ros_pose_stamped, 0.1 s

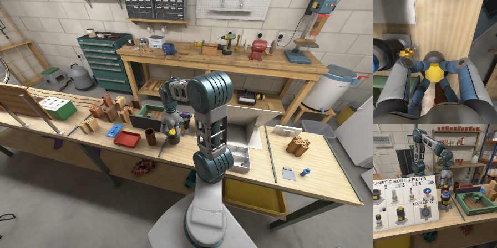R 501 -122 107, 0 0 -100, 0 100 0, 38, tips 0 -29 156, 29 0 157, 0 28 157, -28 0 157. Base. Camera 8 117 712, 59 -40 -71, -56 -83 0
pose: {position: {x: 0.5009, y: -0.1223, z: 0.1071}, orientation: {x: 0.001, y: 1.000, z: 0.000, w: 0.002}}
gripper: {position: 0.0379}
thumb: {thumb_x: 0.0000, thumb_y: -0.0293, thumb_z: 0.1564}
index: {index_x: 0.0288, index_y: 0.0000, index_z: 0.1569}
middle: {middle_x: 0.0000, middle_y: 0.0276, middle_z: 0.1572}
ring: {ring_x: -0.0282, ring_y: 0.0000, ring_z: 0.1566}
base: {forward: 0.0000, left: 0.0000, turn_left: 0.000}

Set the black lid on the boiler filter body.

pose: {position: {x: 0.5009, y: -0.1223, z: 0.1570}, orientation: {x: 0.001, y: 1.000, z: 0.000, w: 0.001}}
gripper: {position: 0.0229}
thumb: {thumb_x: 0.0000, thumb_y: -0.0033, thumb_z: 0.1431}
index: {index_x: -0.0093, index_y: 0.0000, index_z: 0.1333}
middle: {middle_x: 0.0000, middle_y: -0.0107, middle_z: 0.1325}
ring: {ring_x: 0.0080, ring_y: 0.0000, ring_z: 0.1342}
